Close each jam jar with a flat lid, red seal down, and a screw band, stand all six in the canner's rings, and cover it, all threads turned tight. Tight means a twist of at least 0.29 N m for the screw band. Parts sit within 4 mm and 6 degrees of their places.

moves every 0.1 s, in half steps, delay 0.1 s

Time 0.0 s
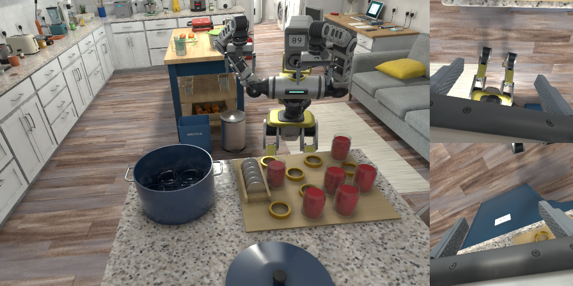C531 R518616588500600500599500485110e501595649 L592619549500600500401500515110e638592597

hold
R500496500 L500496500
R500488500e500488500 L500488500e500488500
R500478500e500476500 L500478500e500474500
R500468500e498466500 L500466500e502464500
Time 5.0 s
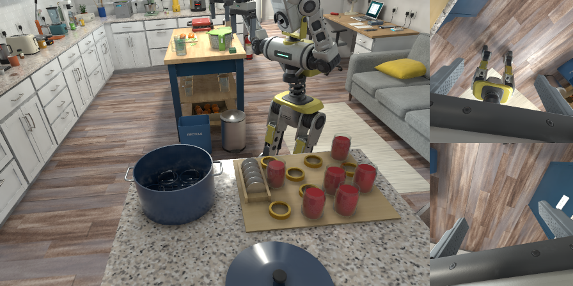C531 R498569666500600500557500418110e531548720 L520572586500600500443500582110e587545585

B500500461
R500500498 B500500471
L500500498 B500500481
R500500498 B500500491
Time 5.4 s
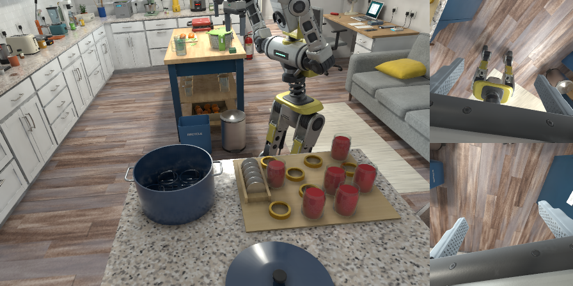C531 R501569678500600500547500412110e540548728 L513572595500600500453500588110e580545587

B503500498
R500500498 B509500501
B517500501
B526500501
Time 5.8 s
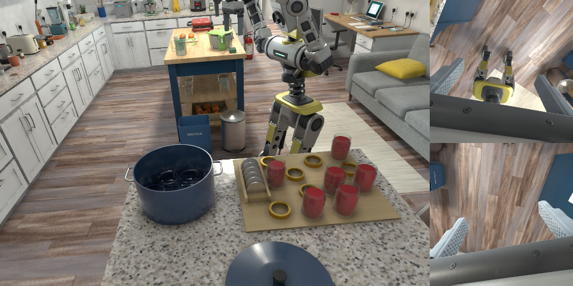C531 R501569678500600500545500411110e540548728 L512572596500600500454500589110e577545586

B534500501
B541500501
B548500501
B554500501
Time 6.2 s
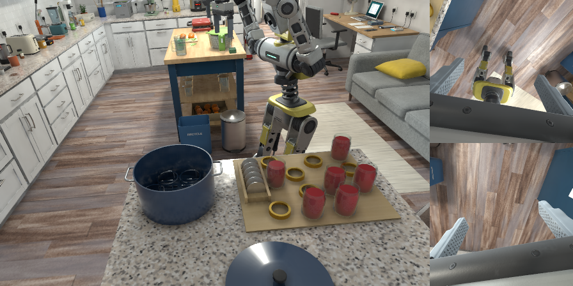C531 R488569671500600500546500411110e527548721 L499572589500600500454500589110e565545580

B558500501
B562500501
B565500502
L500500498 B568500502
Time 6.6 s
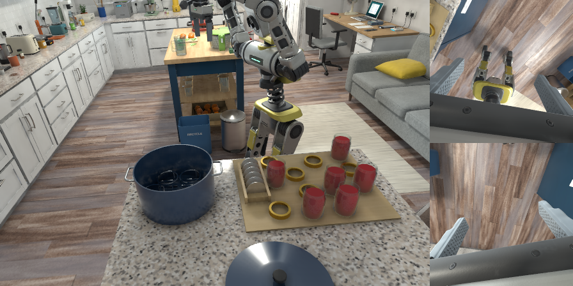C531 R465569659500600501546500411110e504548709 L476572577500600500454500589110e542545568

B569500502
B569500502
B568500502
B567500502
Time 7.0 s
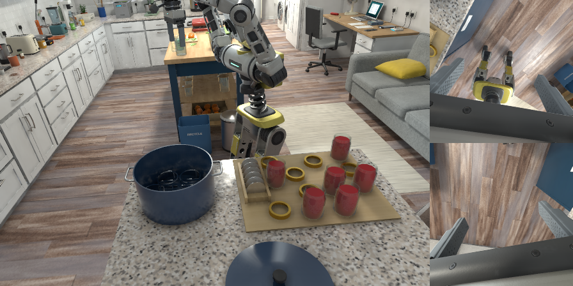C531 R437569644500600501546500411110e476548695 L450572562500600500453500588110e516545554

B564500502
B560500501
B555500501
B550501501
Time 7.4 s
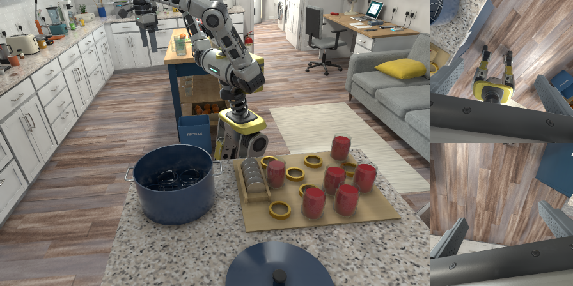C531 R412569630500600501547500412110e451548681 L424572548500600500453500588110e491545540

B543501501
B536500501
B529500501
B522500501
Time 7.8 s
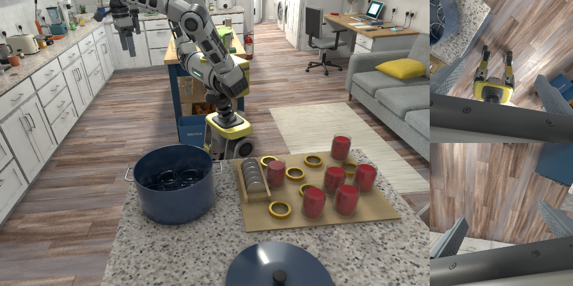C531 R396569621500600501547501412110e433548671 L409572539500600500453500588110e474545531

B514500501
hold
B500500505
B499500515
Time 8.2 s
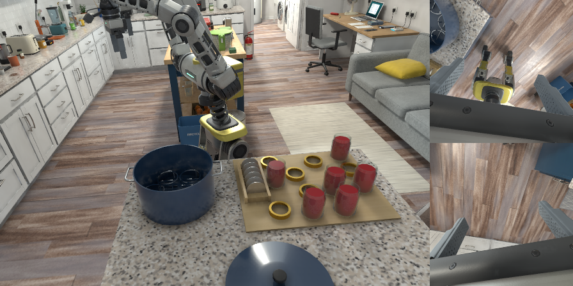C531 R388569617500600501547500412110e427548668 L402572535500600500452500588110e468545528

B500500527
B501500537
R497500496 B501500546
L502500500 B500500555
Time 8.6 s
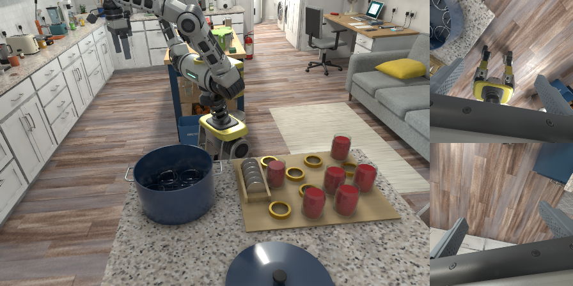C531 R387569610500600501554500416110e422548663 L406572529500600500446500584110e473545527

B500500563
B500500568
L502500498 B500500573
B500500576
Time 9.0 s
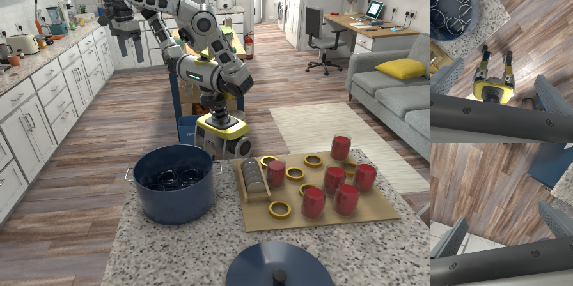C531 R386569594500600501567500425110e409548650 L418572517500600500433500574110e486545525

R502500500 B500500578
B500500577
B500500576
R500500500 B500500573
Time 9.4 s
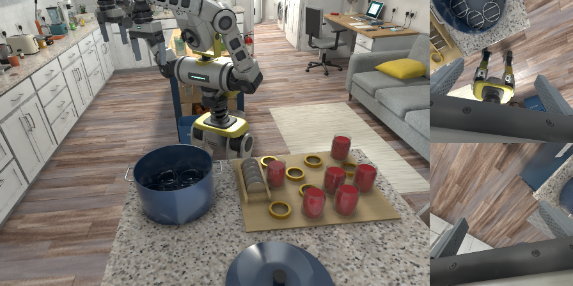C531 R388569567500600501584501445110e398548630 L440572502500600500416500554110e502545527

B500500568
B500500561
L498500500 B500500554
B500500546
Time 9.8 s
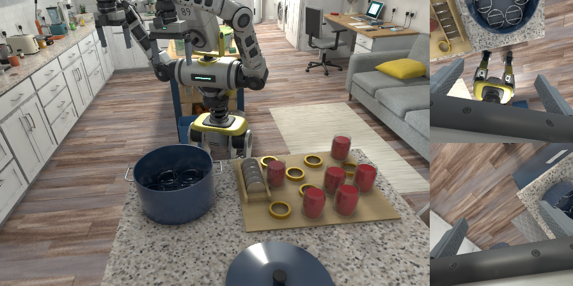C531 R396569547500600501593501464110e392548610 L459572494500600500406500535110e515545531

B500500537
R498500502 B500500526
L498500502 B500500515
L496500503
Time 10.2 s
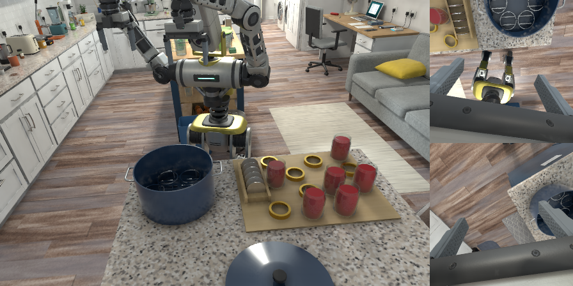C531 R401569537500600501597501475110e390548599 L471572491500600500403500524110e521545535

hold
hold
hold
hold
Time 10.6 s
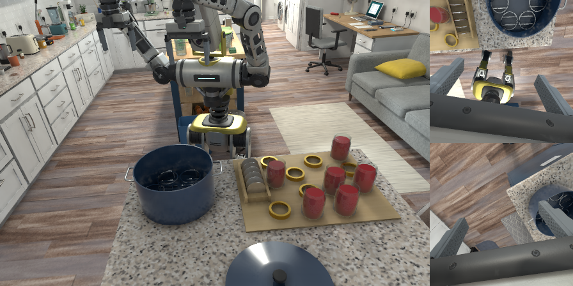C531 R402569536500600500597500476110e390548598 L471572491500600500403500523110e522545535

R498502500
R494506501499504496500
R486514500499510492500
R478522501496516488500
R472532500496522482500
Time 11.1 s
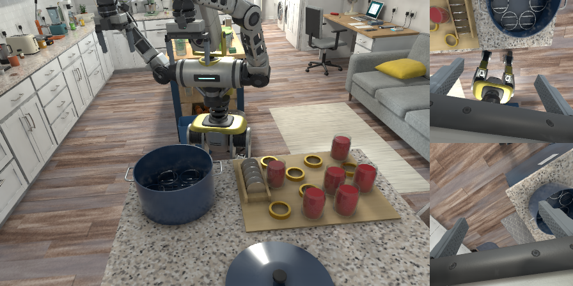C531 R400571536504600500596496471110e388549599 L471572491500600500403500523110e522545535

R468544500497528476500
R467554498498532472500
R469564496500536468500e455550526
R475574495503538461500e451560527
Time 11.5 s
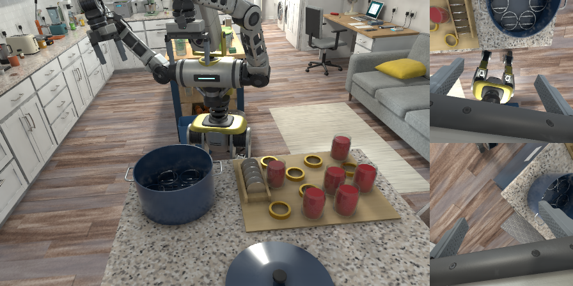C531 R393581536522597495585478451110e379557604 L471572491500600500403500523110e522545535

R485582494506538457500e447572523
R497588490510538452500e446582519
R512592486514538450500
R530590484517534447500
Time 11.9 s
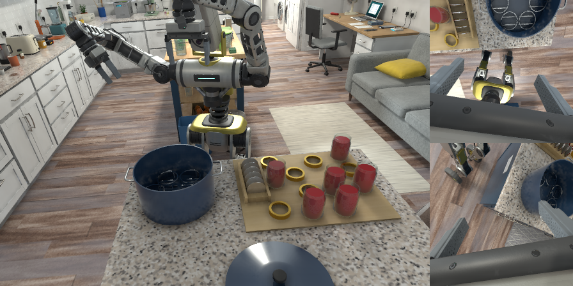C531 R391600534551585489555458428110e368573609 L471572491500600500403500523110e522545535

R548586484523528447500e459600497
R562582478525526446500e466604488
R572580468523522447500e474604483
R582572465523518448500e480602474
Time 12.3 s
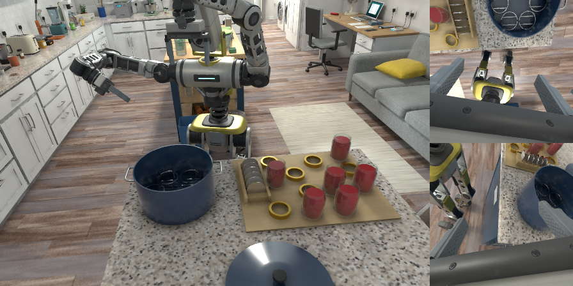C531 R402619530579560487519457412110e359595608 L471572491500600500403500523110e522545535

R591560470526514450500e488598471 Le502498500
R598548475526510454500
R600532481525506458500
R595524489525504462500e506570471
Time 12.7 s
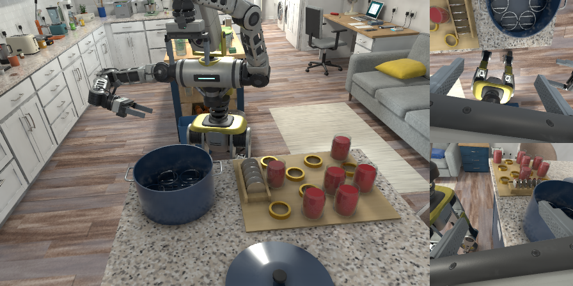C531 R423632524595530488497473404110e356617602 L471572491500600500403500523110e522545535

R588514496524502467500e510556468
R579506500522498471500e510550470
R567500503519498477500
R553498505514498484500
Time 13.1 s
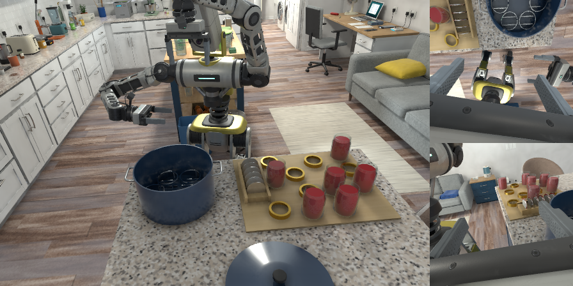C531 R442634523599507492493493401110e358632594 L471572491500600500403500523110e522545535

R539498505511498489500
R523498503507498493500
hold
hold
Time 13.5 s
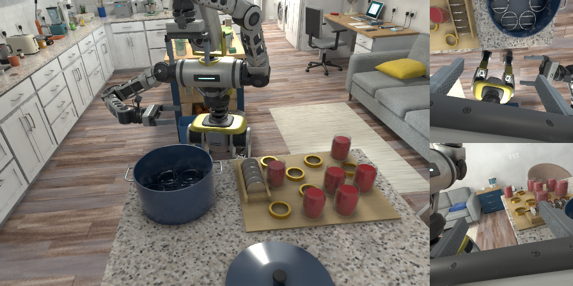C531 R450633524600500494494500400110e360638591 L471572491500600500403500523110e522545535

R500500500
hold
L504506497500500500467
L515524490500498500500
L528544480500496500500e548502480
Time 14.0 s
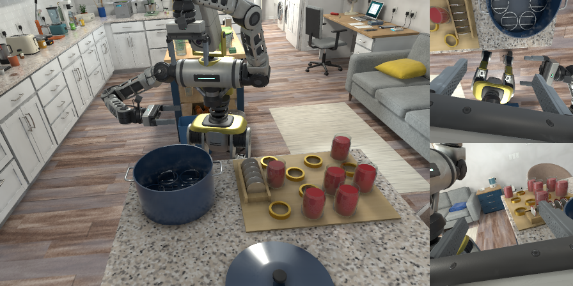C531 R450633524600500494494500400110e360638591 L472574491500600500403500523085e522545535

L542568466500492500500e573512456
L553586457500492500500e587526440
L558594454500492500500e587538438
R500502500 L559594456500490500500e578542445
